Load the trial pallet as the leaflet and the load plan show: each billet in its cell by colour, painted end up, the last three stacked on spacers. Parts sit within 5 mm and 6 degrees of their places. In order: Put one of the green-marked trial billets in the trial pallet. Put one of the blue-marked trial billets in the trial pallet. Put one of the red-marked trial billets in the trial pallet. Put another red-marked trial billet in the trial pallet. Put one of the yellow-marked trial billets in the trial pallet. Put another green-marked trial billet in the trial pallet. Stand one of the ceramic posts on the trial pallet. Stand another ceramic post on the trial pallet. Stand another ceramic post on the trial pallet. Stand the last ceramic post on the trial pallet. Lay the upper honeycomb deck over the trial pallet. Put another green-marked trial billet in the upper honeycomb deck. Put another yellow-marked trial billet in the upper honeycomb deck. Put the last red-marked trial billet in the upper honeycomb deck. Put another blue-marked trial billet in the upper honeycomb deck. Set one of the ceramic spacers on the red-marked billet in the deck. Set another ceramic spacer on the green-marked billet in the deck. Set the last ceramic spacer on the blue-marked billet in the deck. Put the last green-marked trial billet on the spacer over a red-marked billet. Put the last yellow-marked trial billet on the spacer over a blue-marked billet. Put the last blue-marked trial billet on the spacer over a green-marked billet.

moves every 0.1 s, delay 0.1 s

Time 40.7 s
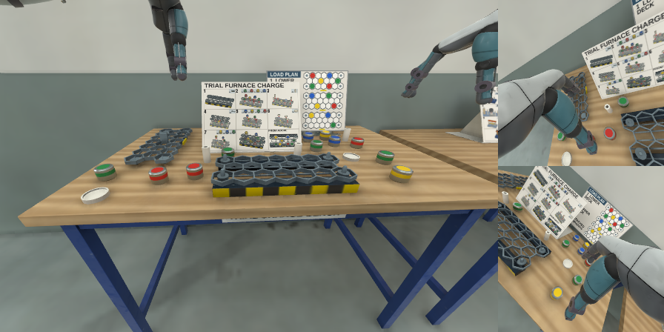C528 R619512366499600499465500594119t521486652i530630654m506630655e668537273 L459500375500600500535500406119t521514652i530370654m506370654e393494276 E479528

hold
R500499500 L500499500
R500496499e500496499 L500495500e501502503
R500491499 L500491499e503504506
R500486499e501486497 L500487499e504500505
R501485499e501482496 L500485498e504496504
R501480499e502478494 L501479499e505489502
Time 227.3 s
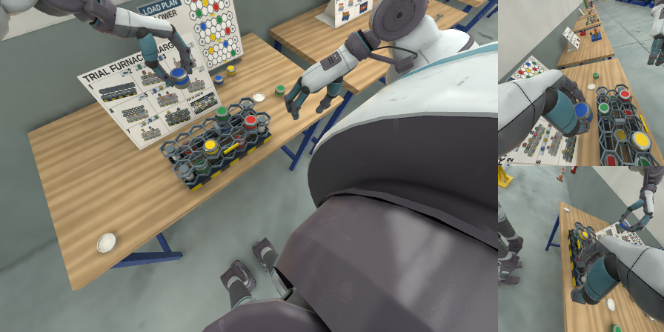C565 R546603346500600500401500486056t521520653i534596655m509596655e646599290 L448589360521597488447501415042t521473653i533411655m509411654e363507251 E462564

L485537461e484511474
L488543465e487514481
L492544472e491515488
L496544482e495518497
L498538491
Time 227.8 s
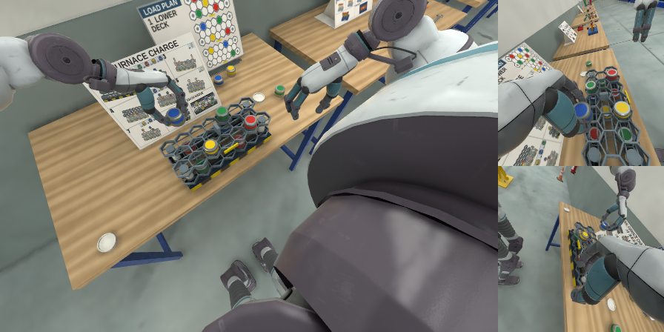C565 R546603346500600500401500486056t521520653i534596655m509596655e646599290 L442611343521597487447500415042t521473653i533411655m509411654e357515242 E462564

L499527497
L500518498
L500507499500499500500
hold
hold
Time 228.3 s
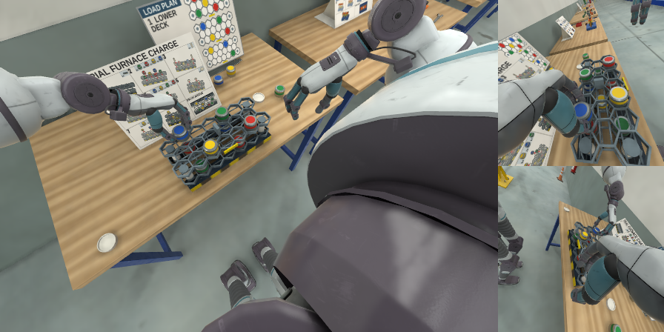C565 R545603346500600500401500486056t521520653i534596655m509596655e646600290 L441622342521597487447500415042t521473653i533411655m509411654e357519243 E462564

hold
hold
L499500500
L498502499
L498504499
L499505500
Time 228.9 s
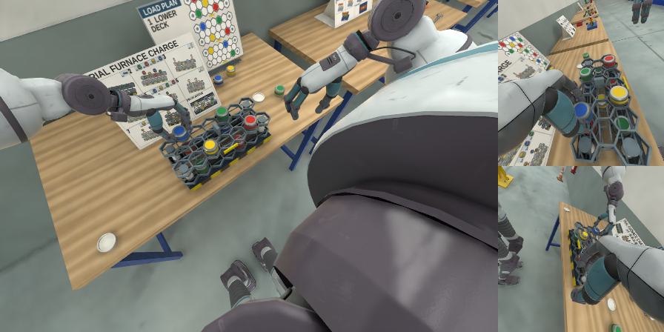C565 R545603346500600500401500486056t521520653i534596655m509596655e646600290 L441624341521597487447500415042t521473653i533411655m509411654e357520243 E462564

L500507500
L500508500e502502505
L500506500
L500504500t502481496i499510498m500509498
L500502499t501494499i500503499m500503499
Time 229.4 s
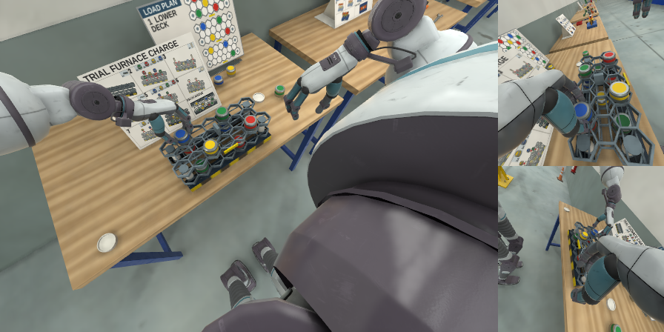C565 R545603346500600500401500486056t521520653i534596655m509596655e646599290 L441627341521597487447500415042t521473653i533411655m509411654e357522245 E462564

Lt500501500i500499500m500499500
hold
L500501500t500501500
Lt500501500i500499500m500499500
Lt500503500i500497500m500497500
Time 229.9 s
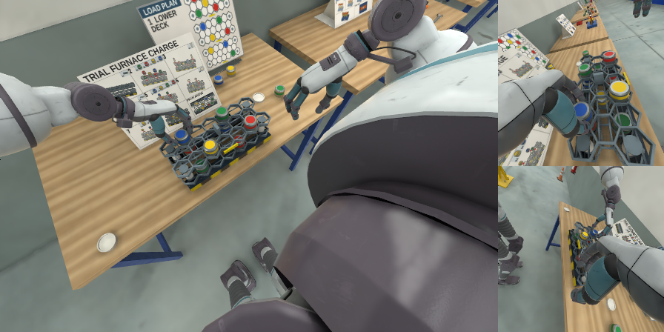C565 R545603346500600500401500486056t521520653i534596655m509596655e646599290 L441628342521597487447500415047t521476653i534409655m509409654e357522245 E462564

Lt500506500i500494500m500494500
Lt501505500
Lt501502500i500498500
L500496500
L500489500
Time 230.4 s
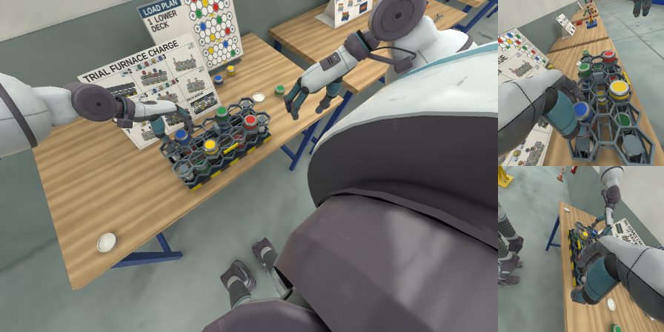C565 R545603346500600500401500486056t521520653i534596655m509596655e646599290 L441628341521597487447500415056t521480653i534404655m509403654e357522245 E462564

L499479499
L498470497500501501500
L493470489500502501500t500503500i500497500m500497500e495483482
L486477477501504502500t500507500i500493500m500494500
L476490464502506503500t500509500i500491500m500492500
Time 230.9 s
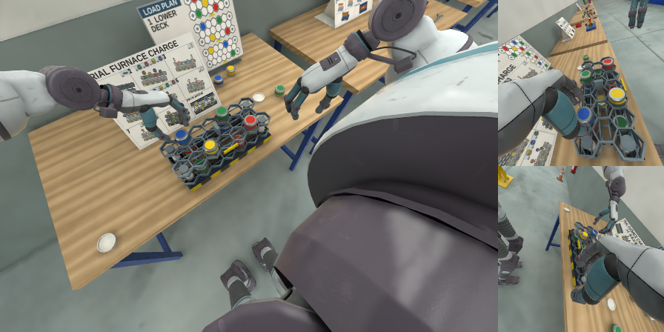C565 R545603346500600500401500486056t521520653i534596655m509596655e645599290 L437615335519597488444500417065t521485653i534399655m509399654e354515237 E462564

L470500456502507503500i500494500e482507449
L466508452502507503500t500503500e483511446
L466512452502507503500e485513443
L467514452502506503500e488516443
L467513453501506503500e491515442
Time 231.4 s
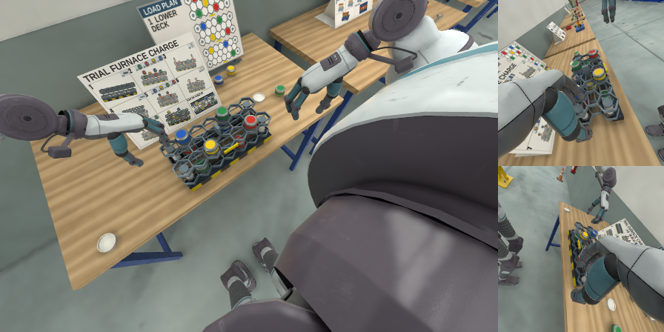C565 R546603346500600500401500486056t521520653i534596655m509596655e646600290 L422618315513599491436501423074t521489653i534395655m509395654e347521210 E462564

L467515452501505503500e494516442
L466515453501505503500e498515444
L466517452501505502500e501515444
L466516452501505502500e504515444
L467517452502505502500e506514442
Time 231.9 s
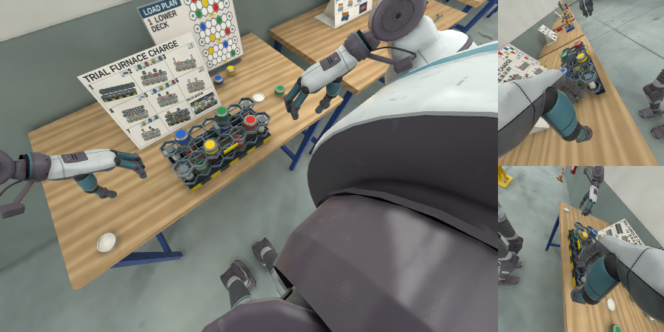C565 R545603346500600500401500486056t521520653i534596655m509596655e646600290 L403627288507600494429501429074t521489653i534395655m509395654e346529180 E462564

L468517453502505503500
L468518453502505503500
L469518453502505503500e516521445
L470523453502505503500e517518449
L472527454502505503500e517513456
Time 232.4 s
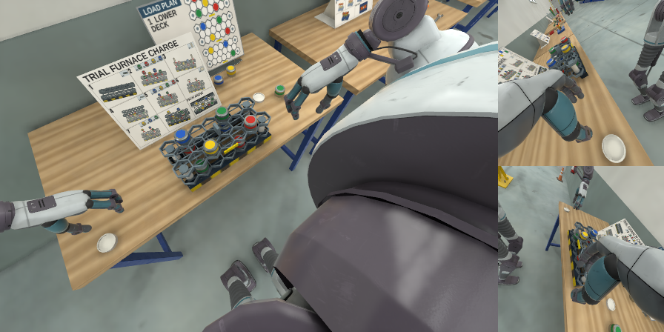C565 R545603346500600500401500486056t521520653i534596655m509596655e645600290 L389635268503600498424501435074t521489653i534395655m509395654e353538152 E462564

L478533462501504503500e512509471
L484535474501502502500e506506487
L492534486500501501500e500505499
L496525494
L499513499
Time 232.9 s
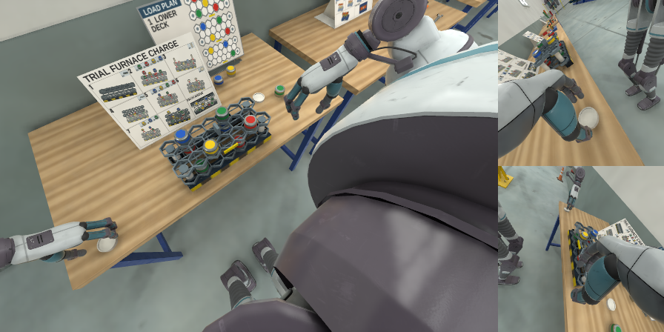C565 R546603346500600500401500486056t521520653i534596655m509596655e646599290 L382651255501600500421500438074t521489653i534395655m509395654e356541145 E462564

L500505500
hold
hold
hold
L498501501
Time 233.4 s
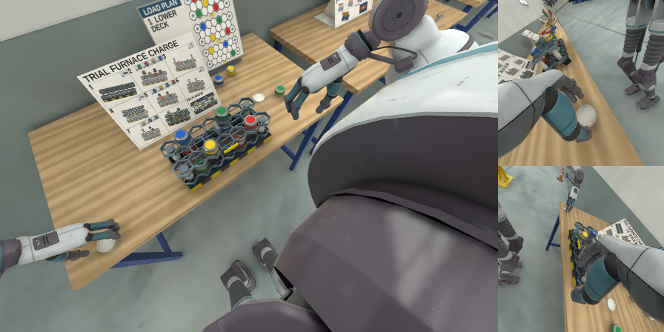C565 R546603346500600500401500486056t521520653i534596655m509596655e646599290 L382652255500600500421500438074t521489653i534395655m509395654e355541145 E462564

L498503502
L498505501
L499507500t500497500i500502500m500502500
L500510500t500494500i500505500m500505500
L500512500t500494500
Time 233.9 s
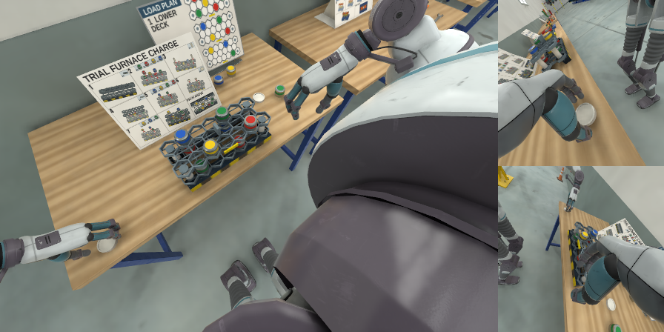C565 R546603346500600500401500486056t521520653i534596655m509596655e646599290 L381655255500600500421500438069t521487653i534397655m509397655e355542147 E462564

L500510500t500495500i500505500m500505500
L500506500t500496500i500505500m500505500e501507499
L500503500t500496500i500505500m500505500e501505498
Li500505500m500505500
Lt500496500i500505500m500505500
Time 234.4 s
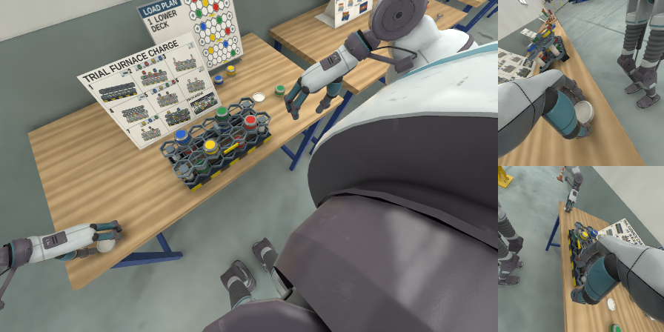C565 R546603346500600500401500486056t521520653i534596655m509596655e646599290 L381658256500600500421500438056t521480653i534404655m509404654e355544148 E462564

Lt500501500i500505500m500505500
Lt500494499i500502499m500502499
Lt501486498i499505499m500504498
Lt501479497i499507499m500507498
Lt501481497i499508499
Lt501481497i499510499m500510498
L500496501
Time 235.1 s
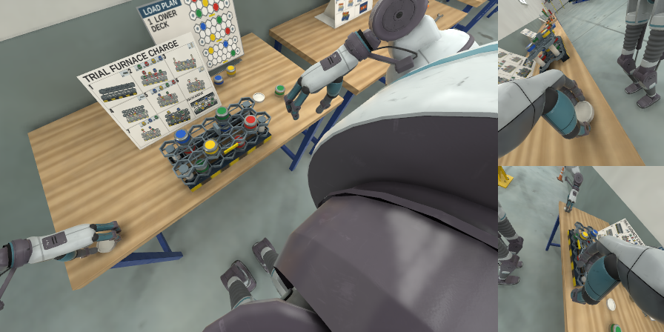C565 R546603346500600500401500486056t521520653i534596655m509596655e646599290 L381658255500600500421500438051t521478653i534406654m509406654e355544148 E462564

L500490501
L502477503
L506464506
L514456514500501500500
L524458522
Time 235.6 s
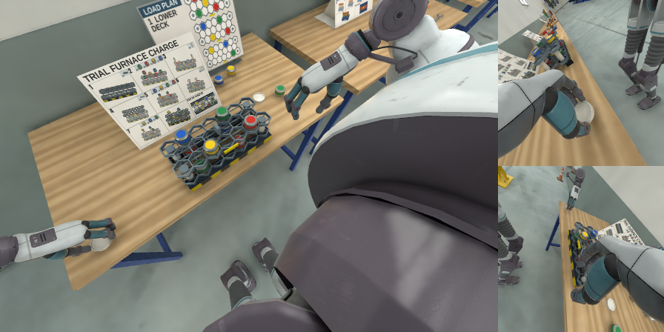C565 R546603346500600500401500486056t521520653i534596655m509596655e646599290 L384645258500600500421500438051t521478653i534407655m509407654e356542145 E462564

L532463530500502500500e491492522
L537470535e487491532
L540475537e486492540
L542480537500501499500e485493545
L542480537e487491550
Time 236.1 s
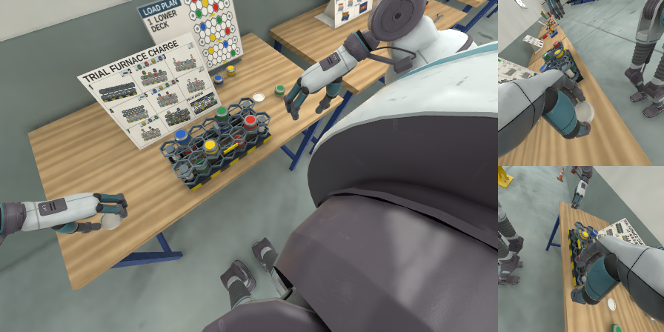C565 R545603346500600500401500486056t521520653i534596655m509596655e646599290 L404630277500600499420500440051t521478653i534407655m509407654e350538161 E462564

L542482537500501500500
L543482538
L544484538501501499500e493491559
L544485538501501499500e495490560
L544486537e498489561
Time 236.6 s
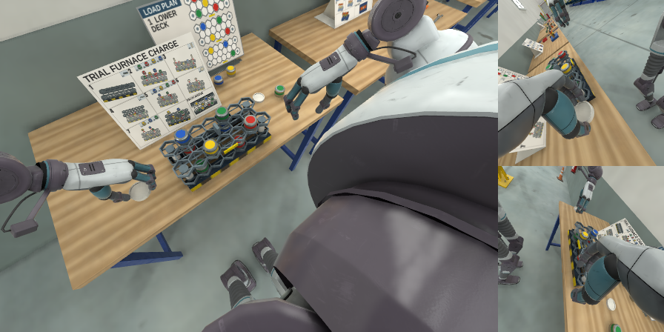C565 R546603346501600500401501486056t521520653i534596655m509596655e646599290 L424622293500600499419499441051t521478653i534407655m509407654e345532190 E462564

L544487537e502490562
L544486538e506489562
L544487538e509490562
L545488538e512491562
L545490537e515492561
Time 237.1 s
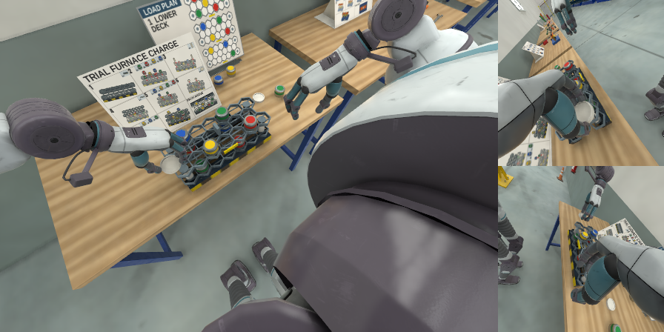C565 R546603346501600500401501486056t521520653i534596655m509596655e646599290 L449615314500600499419499442051t521478653i534407655m509407654e348527222 E462564

L545488538e519492559
L544490538e522493558
L545491537e525494556
L545492537501499500500e527496555
L545492538e530496552
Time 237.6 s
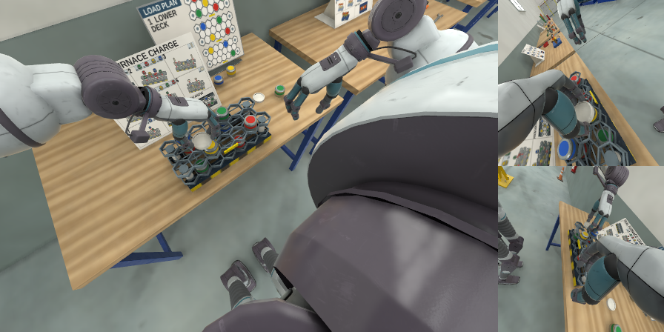C565 R545603346501600500401501486056t521520653i534596655m509596655e646599290 L469611331500600499419499441051t521478653i534407655m509407654e360523251 E462564

L546495538501498499500e532499551
L546496538e534499548
L545500538e536503547
L545503538501498500500e538506544
L541511534e536510539
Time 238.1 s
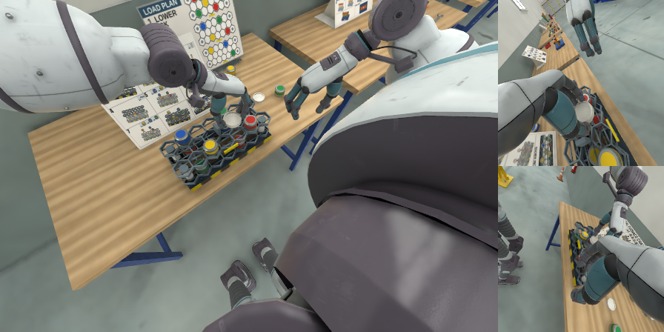C565 R545603346501600500401501486056t521520653i534596655m509596655e646599290 L495610351500600498421499439051t521478653i534407655m509407654e378524276 E462564

L533519527e530514531
L521523518501499500500t502481497m500509498
L509520509
L501512503
L499506500
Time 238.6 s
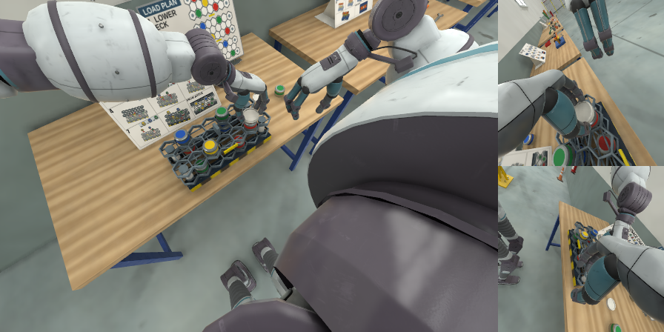C565 R546603346500600500401500486056t521520653i534596655m509596655e646599290 L503618357500600499421499438051t521478653i534407655m509407654e388530286 E462564

hold
hold
L500500501
hold
L499503500
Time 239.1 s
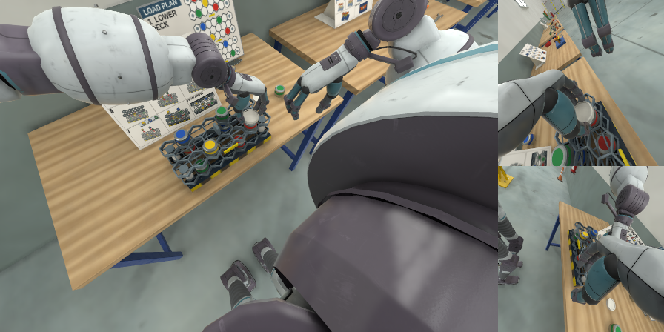C565 R545603346500600500401500486056t521520653i534596655m509596655e646599290 L503619357500600499421500438051t521478653i534407655m509407654e388530286 E462564

L499507499
L500508499
L500506500
L500505500
L500504500t502486498i499507499m500507499
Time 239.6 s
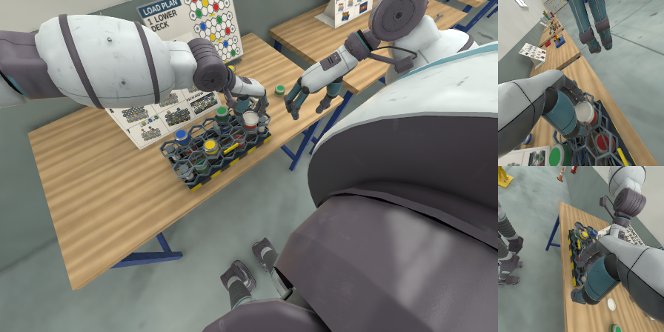C565 R545603346500600500401500486056t521520653i534596655m509596655e646599290 L503622357500600499421500438051t521478653i534407655m509407654e388532286 E462564

L500503500t501495500i500503500m500502500
Lt500501500i500499500m500499500
hold
Li500499500m500499500
Lt500501500i500499500m500499500
L500501500t500503500i500497500m500497500
Lt500506500i500493500m500493500
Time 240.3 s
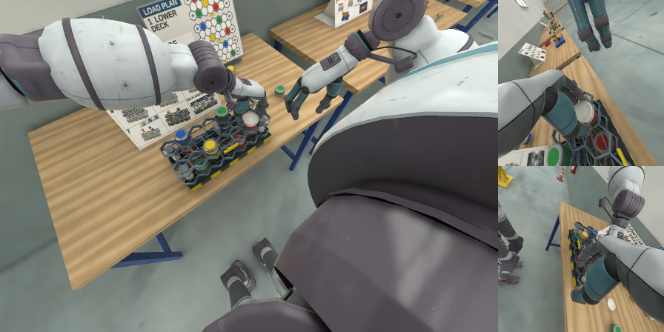C565 R546603346500600500401500486056t521520653i534596655m509596655e646599290 L503623357500600499421500438059t522482653i534403655m509403655e388533286 E462564

Li500494500m500495500
Lt500502500i500497500
L500499500
L500493500
R500499500t500499500i499501500m500501500 L499485500e499488498
